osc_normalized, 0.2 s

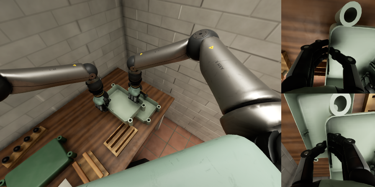R 564 -116 120, 1 1 -100, -58 81 0, 0, tips 0 -8 144, 23 6 146, 0 6 146, -23 6 146. L 559 99 120, 1 1 -100, 59 -81 0, 0, tips 0 8 144, 23 -6 145, 0 -6 145, -23 -6 146. Base. Camera 130 -21 753, 59 -17 -79, -28 -96 0

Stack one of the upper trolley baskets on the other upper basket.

[0.016, -0.246, 0.019, 0.000, 0.000, 0.000, 1.00, 0.000, 0.000, 0.000, 0.000, 0.000, 0.000, 0.000, 0.000, 0.000, 0.000, 0.000, 0.000, 0.010, -0.254, 0.021, 0.000, 0.000, 0.000, 1.00, 0.000, 0.004, 0.009, 0.000, 0.000, 0.000, 0.000, 0.000, 0.000, 0.000, 0.007, -0.005, 0.000, 0.000, 0.000]
